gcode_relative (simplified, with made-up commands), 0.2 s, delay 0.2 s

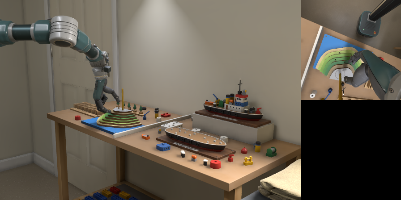R 535 -407 894, 60 -30 -74, -66 33 -67, 49, tips 15 15 124, 24 78 125, 7 80 125, -10 40 62, -22 41 55. Base. Camera -660 -1551 1279, 77 60 -21, 61 -79 0

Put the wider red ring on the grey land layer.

G91 G1 X-39.1 Y-9.2 Z15.5 A0.4 B0.2 C0.1 S59.5
M100 (ring) 0.0 0.0 1.1
